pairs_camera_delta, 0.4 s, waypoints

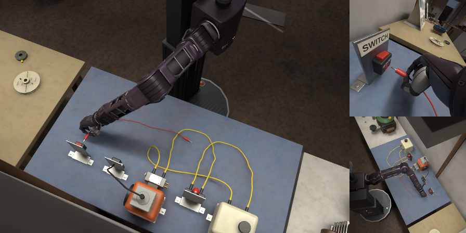R -376 78 1215, -15 68 72, -92 -37 15, 0, tips 15 29 91, 16 46 92, 6 37 56, -8 35 50, -18 34 46. Base. Camera 1197, 2 -42 -91

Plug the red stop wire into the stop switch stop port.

position x=-3 y=+4 z=-2 rotation rx=+3.4 ry=+0.1 rz=-3.0 thumb thumb_x=+1 thumb_y=+5 thumb_z=-2 index index_x=+1 index_y=-4 index_z=-2 middle middle_x=+0 middle_y=+0 middle_z=+0 little little_x=+1 little_y=+0 little_z=-1 | base forward=+0 left=+0 turn_left=+0.0
